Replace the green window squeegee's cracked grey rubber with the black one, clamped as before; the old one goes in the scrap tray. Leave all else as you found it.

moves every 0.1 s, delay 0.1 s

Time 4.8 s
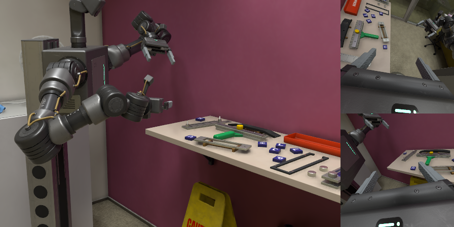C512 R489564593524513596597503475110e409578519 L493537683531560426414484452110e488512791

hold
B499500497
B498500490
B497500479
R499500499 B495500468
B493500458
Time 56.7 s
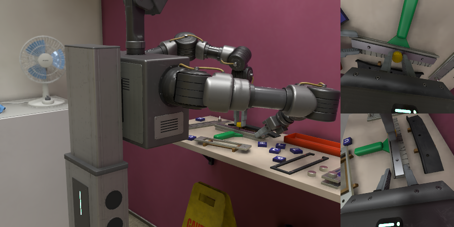C512 R594607641451564559577500564036e614554538 L577603663500600500435500576026e519520674

R497483502497500499500 L486491500500506500500e489488514
R493483508492499496500 L472492500499512500500e481484525
R489491513487498492500 L460497500499516500500
R487497517484498491500 L454500500499519500500
R487498518483498490500 L453501500500520500500
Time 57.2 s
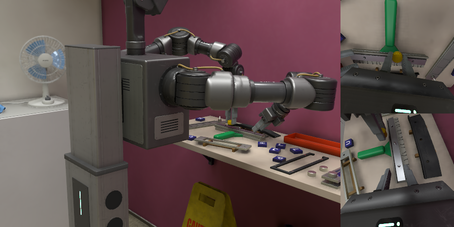C512 R591602646456576548576503565036e613544550 L563601662500600500452500588025e509514687

R487498516483498490500 L453501500500521501500
R488498515483498490500 L454501499500520501500
R487497516482498490500 L460508499499517501500
R486497517482498490500e468466560 L470516499499513501500e488505514
R487497517483498490500e461465559 L483523500
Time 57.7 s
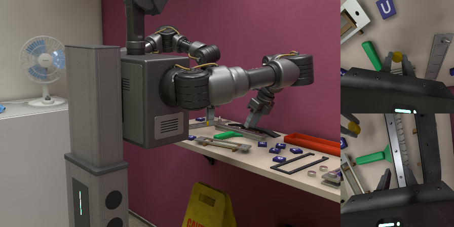C512 R584601654469593520575511566036e603529578 L542604662500600500482500598025e498514699

R489498516483498490500e454469558 L494524500500502500500
R489497514483498491500e447474557 L500520499
R489497514484499491500e442481554 L501513500
R491496512488499492500e448488543 L500506500
R493497509492499494500e460495530 L499502500
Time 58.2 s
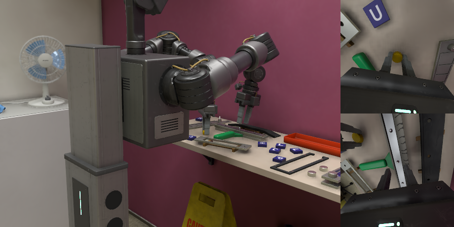C512 R578600661484598493575517564036e577518606 L541612662500600500483500599025e499519700

R497498504496499497500e477496516
R499500501
hold
R500500500500500500500
R500500500
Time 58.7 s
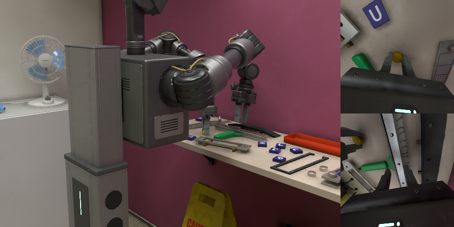C512 R578599662486598489575518564036e571517610 L541612662500600500483500599025e499519700

hold
hold
R500500500500500500494 L500501500500500500510
R500500500
R500500500500500500496
hold
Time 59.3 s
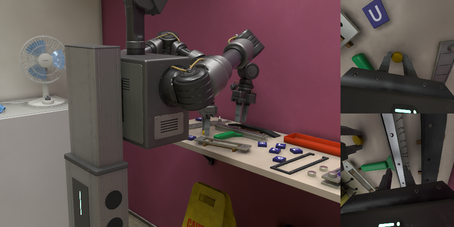C512 R578599663486598489575518564028e571517610 L541613662500600500483500599035e499519700

R500505500 L500493500
R499516501 L500482500
R499522501500501500500 L499475503500503500500
R499521500 L498475507500507500500
R500513500 L497480510500511500500
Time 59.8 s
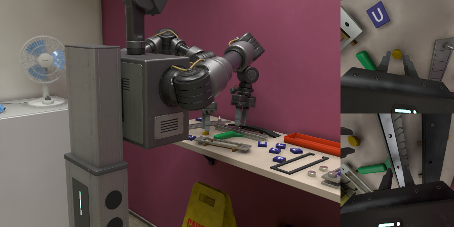C512 R577606663486598489576518563028e572521610 L541606663500600500486500599035e496513700

R499506500 L497487511500515500500
L496493511500518501500
L497496512500519500500
L497497513500519500500
L496498513500520500500e491493504
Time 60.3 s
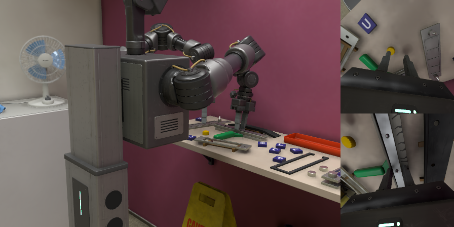C512 R577608663486598489576518563028e572522611 L539600669500600500515500599035e492510703

L496498513500520500500
L496498514500519500500
L496497514500519500500
L495498514501519500500
L496498514501519500500
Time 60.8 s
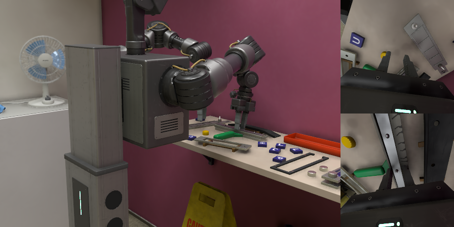C512 R577608663486598489576518563028e572522611 L537599677500600500551500586035e487507705

L496498513500519500500
L496498513500519500500
L496498513500518500500
L497498512500515500500
L498498509500512500500
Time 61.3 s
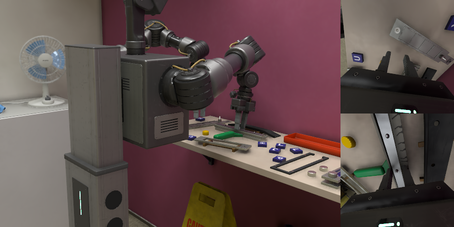C512 R577608663486598489576518563028e572522611 L535598683500600500574500568035e483506707

L498499505500508500500e496495500
hold
hold
hold
hold
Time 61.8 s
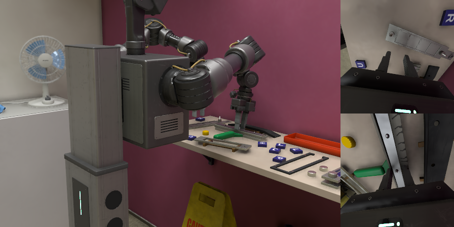C512 R577608663486598489576518563028e572522611 L534598685500600500580500561035e482505707

hold
R500501500500500500494 L500500500500500500494
hold
R501501500500500500494 L500500500500500500494
L500500500500500500494
hold
R500501500500500499494
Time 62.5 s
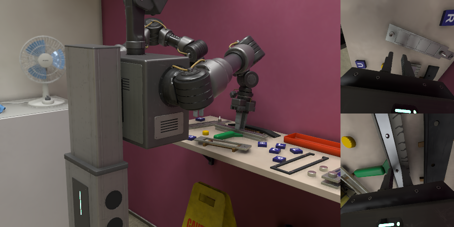C512 R577608663486598489576518563022e572522611 L534598685500600500580500561023e482505707

R500498500 L502500501500502499500
R500492500 L504500501500505497500
R500484498 L506501502500509495500
R498477494 L507501502499513493500
R496478481500499501500 L508501502499516492500
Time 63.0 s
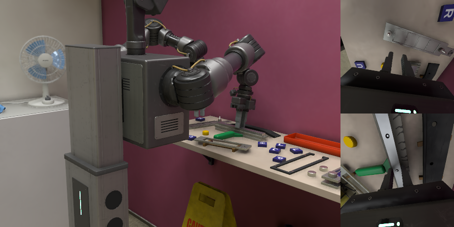C512 R577603662487599489576517563022e572518609 L537598685506600499586495551023e480506709

R494487464500498501500e533475464 L509501502499517491500
R492496450500497500500e541478454 L510501502499518491500
R490499444500497500500 L511501501499518491500
R489499445500496501500 L510501502499517490500
R490499446 L509501502499517490500
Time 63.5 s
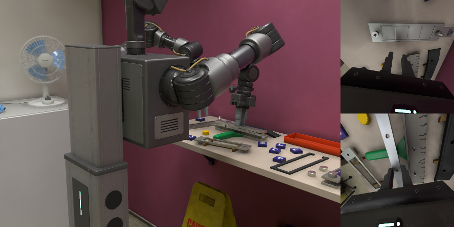C512 R573599639488599489573517567022e590509589 L542599686520598493596482523023e474509714

R490500445499497501500 L509501503499518490500
R490500446499497500500 L510500502499517491500
R490500445499496500500 L510500501499517491500
R490499445 L509500501499517491500e489507507
R490500446499497501500 L508501501499517491500e490507506
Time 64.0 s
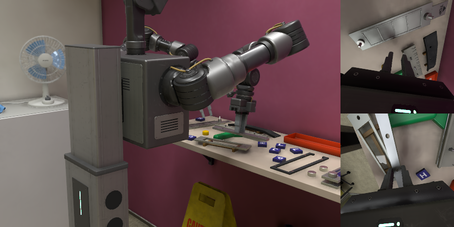C512 R569600615488599488569517570022e601508568 L546599687531594484595468496023e468514718

R489500446500497501500e512496463 L508501502499517491500e490508505
R490505451500497501500 L508501502499517491500
R493515462499497500500 L508500501499517490500
R496523476 L508500501499517490500
R498526489 L509501502499517491500
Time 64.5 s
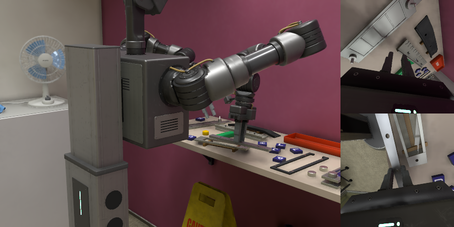C512 R564603591489599487565517574022e606511556 L550599688540587472583453470023e464518721

R499522497 L508501502499518491500
R500516500 L508501501499518491500
R500509500 L507500501499517491500
L507500501499516491500
L506500501499514493500
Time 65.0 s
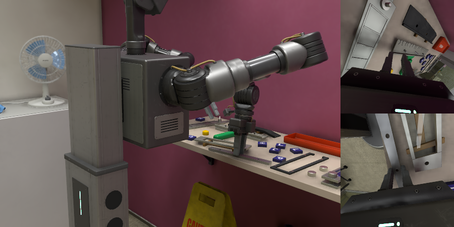C512 R564612590489598487565517574022e608517557 L554600689542580458561441448023e464523722

L504501501499510495500
L503500500499506497500
L502499500500503498500
hold
L500500500
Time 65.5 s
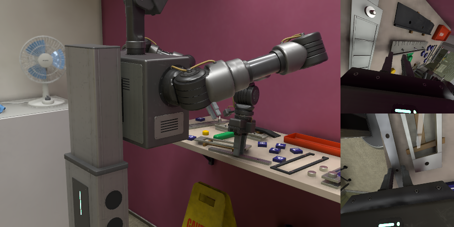C512 R564612590489598487565517574022e608517557 L556600689541577451549436441023e466525722

hold
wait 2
R500501500500500500510
R500501500500500500506
hold
hold
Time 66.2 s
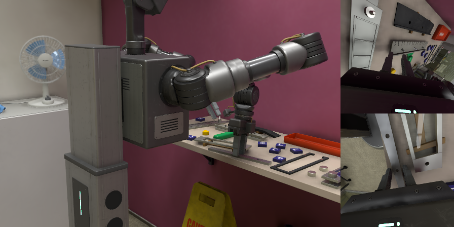C512 R564612590489598487565517574032e608517558 L556600689541577451549436441023e466525722

R500494500
R500482500
R501474504502501501500
R503472513504501503500e496480486
R506479527508502505500
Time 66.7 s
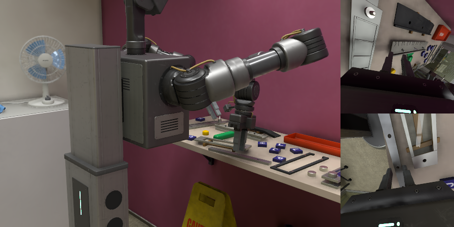C512 R564605591488599489566517574028e607511553 L556600689541577451549436441023e466525722

R509489542512504508500
R512497551515505510500
R513500554517505511500
R513500555518505510500
R513499555517506510500e507522497
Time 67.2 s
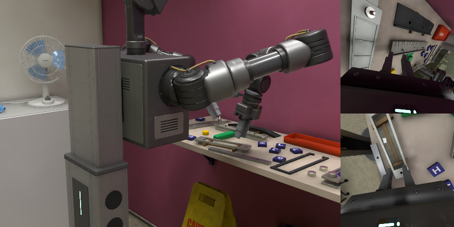C512 R569601614473595513569510572028e610518549 L556600689541577451549436441023e466525722

R513498555517506510500e505522501
R513498556517505511500e505525503
R513498554517505510500
R513498552517505510500
R510497545515505509500
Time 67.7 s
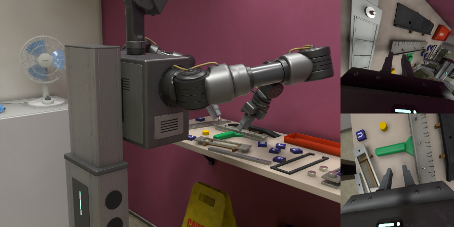C512 R576599641459581541574503567028e612530552 L556600689541577451549436441023e466525722

R508498534511504507500
R505499522507503504500
R502500511504501502500
hold
hold
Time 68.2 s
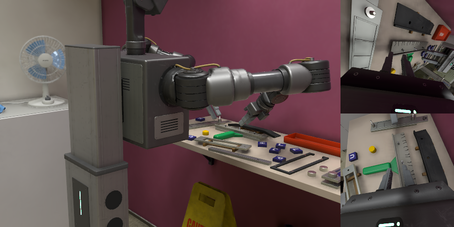C512 R579599654454571554576500564028e612536554 L556600689541577451549436441023e466525722

hold
hold
R497506503500501500494 L501506499499500500500
R494512506 L502512497
R493516507 L503515496
R494516506500500500494 L503515497e506506499
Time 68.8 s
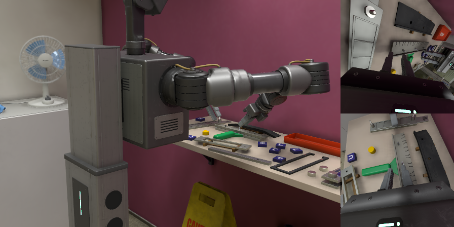C512 R578602656455571554577500564022e612539556 L557603688541577451549436442023e467527722

R496514503 L503515496e506506499
R498510501 L503514495
R499506500 L505509494
L506503494
L504498495
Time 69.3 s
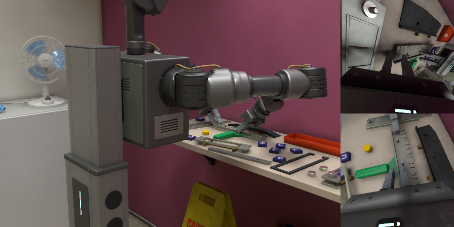C512 R576607657455571554577500564016e612542558 L559609686541577451549436441023e470530721

L501494498499500499500
L500490500496500496500
L500489500493500494500
L500488499491500493500
L501487499491500492500
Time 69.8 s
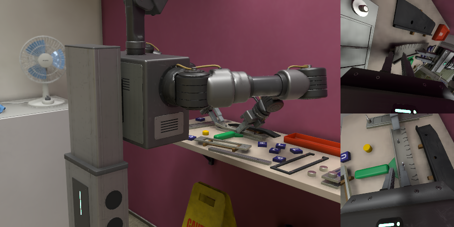C512 R576607657455571554577500564016e612542557 L560606685545571446546429446023e466533723

L500491499
L500496499498500498500
hold
L500500500
hold
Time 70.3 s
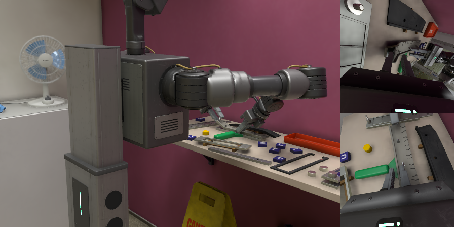C512 R576607657455571554577500564016e612542557 L560602685549564441541423451023e464535724

R500500500500500500494 L499500500500500500494
L500500500
hold
R500500500500500500497 L500500500500500500494
L500500500500500500494
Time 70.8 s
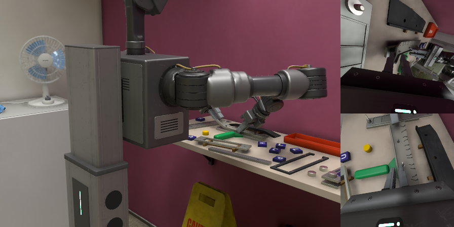C512 R576607657455571555577500564006e612542557 L560603685549564441541423451015e464535724

R500500500500500499497 L500500500500500500495
L500500500500500500497
R500500500500500500500 L500500499500500500497
R500500500500500500504
L499500500500500500497
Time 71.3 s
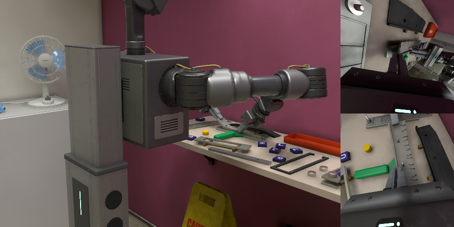C512 R576607657455571555577500564005e612542558 L560603685549564441541423451004e464535724

hold
hold
R501499499501500501500 L499498501500500501504
R501497499502500502500 L500493501
R501496499503501503500 L500488500
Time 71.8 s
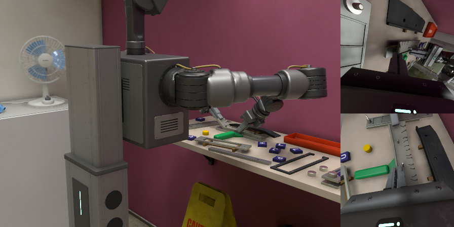C512 R576607657454570555577500564005e612542557 L560602685550564441541423451003e463534724

R501495498505501503500 L500487500
R501494498505500504500 L500487500
R501493498505500505500 L500489500
R502494499505500505500 L500490500
R502494499505500504500 L500490500
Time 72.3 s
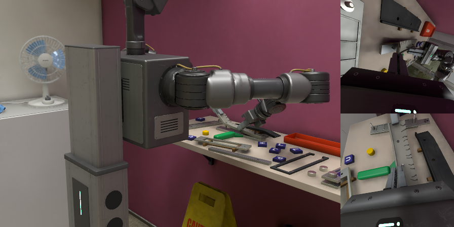C512 R576604657450561561577500564005e613546552 L560596684549564441541423451004e463531724

R502493498504500503500 L501491499
R502492497503500502500 L501491499
R503490496499500499500 L502491498
R504489496495500495500 L502493497
R504489495492500493500 L503494496
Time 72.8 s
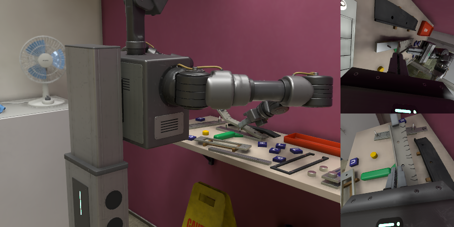C512 R577600656449559562577500564005e613544550 L561592683549564441541423451004e463529723

R505490494491500493500 L504495495e504494498
R505488494493500495500 L504493495
R504485495496500497500 L503490496
R503482496498500498500 L501488498
R501480498 L500486500
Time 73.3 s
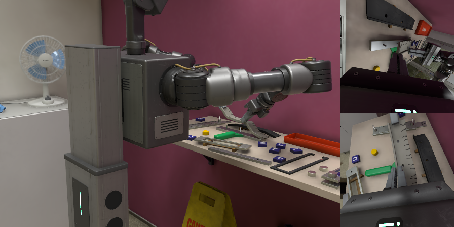C512 R579594653454570555577500564005e613534552 L563588681549564441541423451004e464526722

R500484499 L499488501
R500491500
hold
R501500499
hold
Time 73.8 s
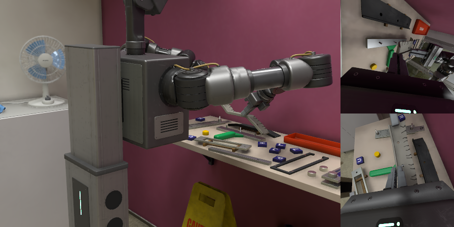C512 R579589653455570555577500564005e612531552 L563584681549564441541423451004e464525722

L499500501501500500520
hold
L499500501
hold
R500498500e499496501 L499499501
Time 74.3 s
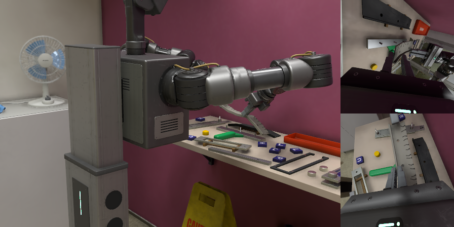C512 R580589653455571555577500564005e612531551 L563584681550564441541423451024e464524722

R502488498e499489497 L494495508
R507479493 L490492515500501499500
R518481480 L493494512503505496500
R530490467 L500499506507510492500
R539497459 L508504499510513490500
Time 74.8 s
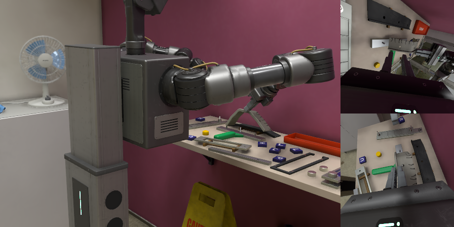C512 R584582648455571555577499564005e613527543 L560582686549564441536423447024e461523723

R542500456 L511506497510513490500
R541500457 L511507497510513490500
R539499458 L511507498510513489500
R538500459 L511507497510513489500
R539500459 L511508497510513490500
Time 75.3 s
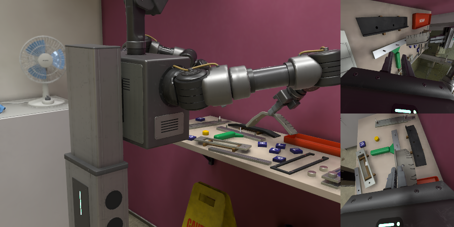C512 R607582624455570555577499564005e613526525 L566586685547566441504432427024e469522720

R540500458 L512508496510513490500
R540500458 L512508497510513490500
R539500459 L512508496510513489500
R536500462 L512507497510513489500
R529500469 L511507497510513489500
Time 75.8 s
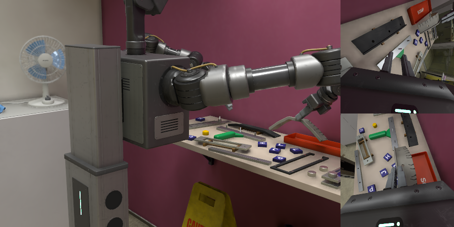C512 R627582603455570555577499564005e611524517 L572590683546567442474448419024e476522717

R521500478 L511507497510513490500
R511500488 L511508497510513490500e516498491
R504500496 L512508497509513490500e517498490
L512507497509513489500e515499491
L512507497510513489500e513504493
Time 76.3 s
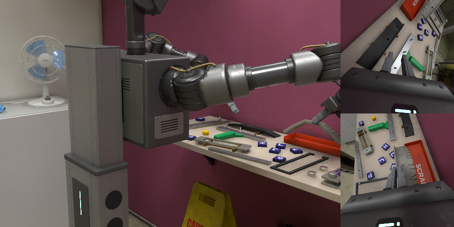C512 R633582597455570555577500564005e611522518 L578593681545569443450466420024e484521712

L512507497510513489500e512506494
L512507498510513490500e511506494
L511507497510513490500
L510507497509512491500
L509505497507509492500
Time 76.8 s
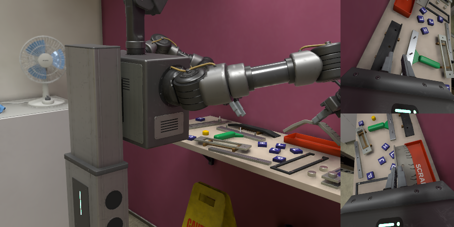C512 R633582597455571555577500564005e611522518 L584597680544571445427493432024e491524708

L506504499505506494500e505506498
Le502505500
L501501500501502499500
L500499500
hold
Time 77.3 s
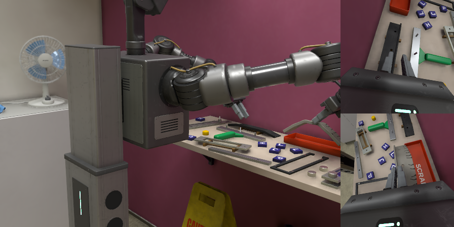C512 R633582597455571555577500564005e611522518 L586598679544571445422500437024e492525708

hold
hold
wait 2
R509500504 L503506497500499500494
R520501508 L506512494
R531503514499499500500 L508516493
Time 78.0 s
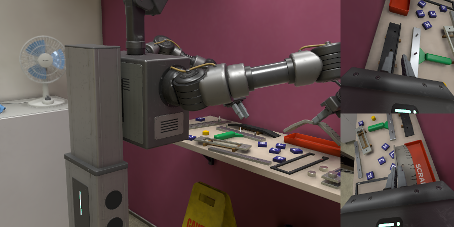C512 R636582598455570555577500564005e612521523 L587600678545571446423500436021e493527707

R536506516 L507517495500500500495
R531514515 L504515497
R522524510 L501511498
R512531504 L500505498
R505534501 L500501499
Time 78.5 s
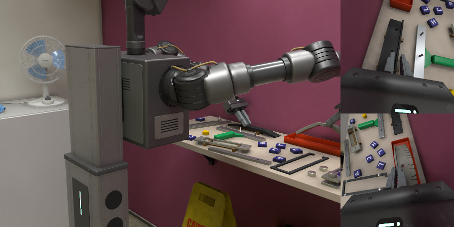C512 R649589604454571554576500565005e613528545 L589607676545571445423500437016e496531706

R501534500
R500533500
R500527500
R500520500
R500514500
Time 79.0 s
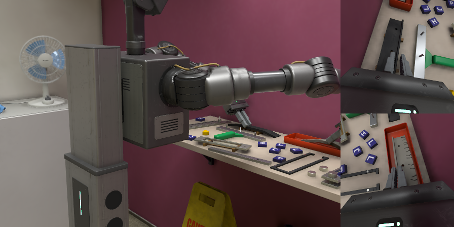C512 R650605604454571554576500564005e614537546 L589607676545571446423500436016e496531706

R499511500
R499506500
hold
hold
R500500500500499500510 L500500500500500500494
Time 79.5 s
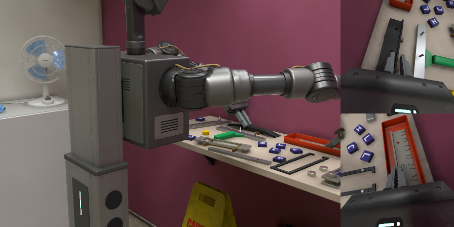C512 R650609604454571554576500564005e614539546 L589607676545571446423500436016e496531706

R500500500500499500509
R500500500500500500500
L499500500500500500497
hold
L500499500500500500497
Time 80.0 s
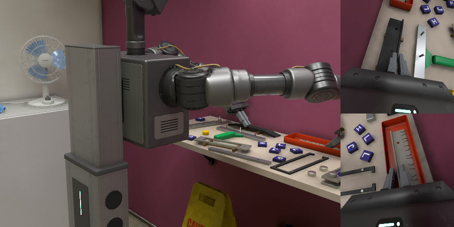C512 R650609604454571554576500565014e614540546 L589607676545571446423500436005e496531706

hold
L500500500
R500498500 L500499500500500500504
R499489500 L500492500
R499479500 L500482500
